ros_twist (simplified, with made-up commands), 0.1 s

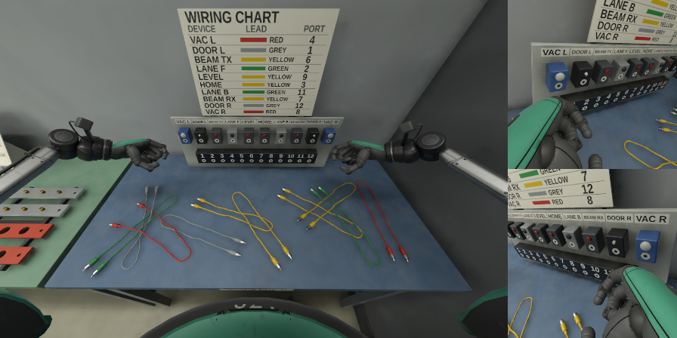R 481 -267 207, -19 71 -67, 98 20 -6, 17, tips 17 24 107, 17 69 107, 6 43 74, -10 40 66, -22 39 59. L 482 289 217, -22 -73 -65, -97 24 5, 11, tips 17 -28 106, 17 -66 108, 6 -43 74, -10 -40 66, -22 -39 60. Base. Head 0 45. Camera 89 -1 595, 70 0 -72, 0 -100 0

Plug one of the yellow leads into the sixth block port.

right_twist: {linear: {x: -0.010, y: 0.266, z: -0.076}, angular: {x: -0.19, y: 0.00, z: -0.38}}
right_gripper: {position: 0.035}
right_thumb: {thumb_x: -0.007, thumb_y: -0.053, thumb_z: 0.056}
right_index: {index_x: -0.005, index_y: 0.036, index_z: 0.071}
right_middle: {middle_x: 0.000, middle_y: 0.000, middle_z: 0.000}
right_ring: {ring_x: 0.000, ring_y: 0.000, ring_z: 0.000}
right_little: {little_x: 0.000, little_y: 0.000, little_z: 0.000}
left_twist: {linear: {x: 0.000, y: 0.000, z: 0.000}, angular: {x: 0.00, y: 0.00, z: 0.00}}
left_gripper: {position: 0.011}
left_thumb: {thumb_x: 0.000, thumb_y: 0.000, thumb_z: 0.000}
left_index: {index_x: 0.000, index_y: 0.000, index_z: 0.000}
left_middle: {middle_x: 0.000, middle_y: 0.000, middle_z: 0.000}
left_ring: {ring_x: 0.000, ring_y: 0.000, ring_z: 0.000}
left_little: {little_x: 0.000, little_y: 0.000, little_z: 0.000}
cmd_vel: {linear: {x: 0.000, y: 0.000}, angular: {z: 0.00}}
head: {pan: 0.00, tilt: 0.00}
